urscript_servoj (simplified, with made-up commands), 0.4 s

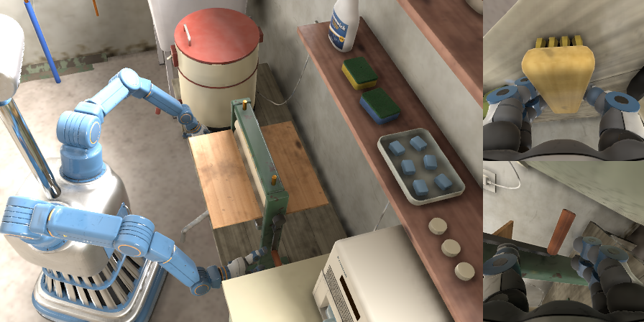R joints -7 85 -20 70 147 58 -5, 719 -16 680, 84 53 -14, 7 -35 -93, 71, tips 0 -72 116, 15 22 118, -15 22 118. L joints 93 81 46 73 -67 17 -121, 336 603 459, 47 3 -88, -8 100 0, 45, tips 0 34 115, 15 -34 117, -15 -33 117. Torso joints 25. Camera 784 -669 2163, -13 58 -80, 97 26 3
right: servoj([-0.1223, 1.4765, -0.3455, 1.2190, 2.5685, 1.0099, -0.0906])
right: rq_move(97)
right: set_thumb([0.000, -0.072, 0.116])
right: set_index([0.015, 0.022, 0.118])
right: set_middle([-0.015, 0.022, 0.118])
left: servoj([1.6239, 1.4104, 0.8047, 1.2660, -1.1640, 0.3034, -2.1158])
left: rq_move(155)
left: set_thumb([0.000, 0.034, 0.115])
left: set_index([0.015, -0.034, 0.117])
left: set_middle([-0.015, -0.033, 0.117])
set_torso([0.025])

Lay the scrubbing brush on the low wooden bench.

right: servoj([-0.1178, 1.5032, -0.3406, 1.1595, 2.5633, 0.9784, -0.0739])
right: rq_move(98)
left: servoj([1.6217, 1.4099, 0.8001, 1.2658, -1.1656, 0.3001, -2.1103])
left: rq_move(186)
left: set_thumb([0.000, 0.032, 0.115])
left: set_index([0.015, -0.032, 0.117])
left: set_middle([-0.015, -0.032, 0.117])
